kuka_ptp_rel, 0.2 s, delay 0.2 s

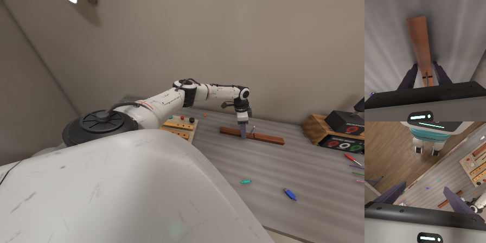R joints 149 2 -110 63 150 -105 58, 373 7 474, 0 0 -100, 0 100 0, 128. L joints 76 44 -86 48 99 -64 -41, 641 382 20, 25 -22 -94, 66 75 0, 53. Torso joints 351. Base. Head 65 40. Camera 106 77 530, 32 69 -64, 91 -42 0

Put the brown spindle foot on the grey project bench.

L: PTP_REL {A1 -0.04, A2 0.01, A3 0.05, A4 -0.03, A5 0.05, A6 -0.02, A7 -0.11}
L: GRIP(12.9)
